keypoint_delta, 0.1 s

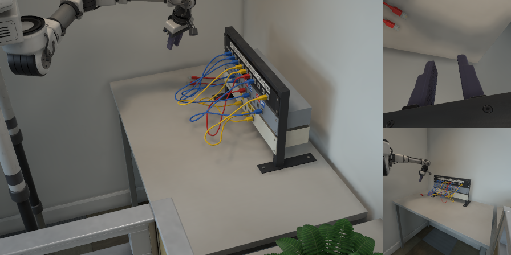R -106 872 1768, -28 93 24, -66 -1 -75, 28. Base. Camera 1111, -2 58 81, 100 4 0

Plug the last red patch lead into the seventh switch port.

R500530530488500491501500482
